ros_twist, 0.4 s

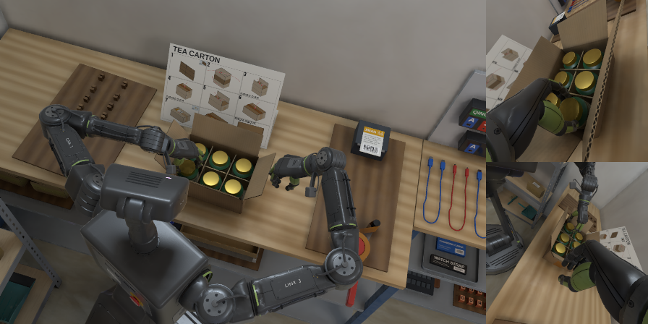R 473 -92 245, -1 0 -100, -32 95 0, 18, tips 15 30 125, 21 63 125, 4 63 125, -12 64 121, -28 66 109. L 372 218 115, -1 0 -100, -92 39 1, 48, tips 16 -14 125, 24 -76 126, 7 -78 126, -10 -43 56, -22 -42 51. Base. Camera -219 -421 1582, 43 30 -85, 66 -75 7

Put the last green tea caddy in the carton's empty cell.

right_twist: {linear: {x: 0.000, y: 0.000, z: 0.000}, angular: {x: 0.00, y: 0.00, z: 0.00}}
right_gripper: {position: 0.018}
right_thumb: {thumb_x: 0.000, thumb_y: 0.000, thumb_z: 0.000}
right_index: {index_x: 0.000, index_y: 0.000, index_z: 0.000}
right_middle: {middle_x: 0.000, middle_y: 0.000, middle_z: 0.000}
right_ring: {ring_x: 0.000, ring_y: 0.000, ring_z: 0.000}
right_little: {little_x: 0.000, little_y: 0.000, little_z: 0.000}
left_twist: {linear: {x: 0.000, y: 0.000, z: -0.041}, angular: {x: 0.00, y: 0.00, z: 0.00}}
left_gripper: {position: 0.033}
left_thumb: {thumb_x: 0.000, thumb_y: 0.000, thumb_z: 0.000}
left_index: {index_x: 0.000, index_y: 0.000, index_z: 0.000}
left_middle: {middle_x: 0.000, middle_y: 0.000, middle_z: 0.000}
left_ring: {ring_x: 0.000, ring_y: 0.000, ring_z: 0.000}
left_little: {little_x: 0.000, little_y: 0.000, little_z: 0.000}
cmd_vel: {linear: {x: 0.000, y: 0.000}, angular: {z: 0.000}}
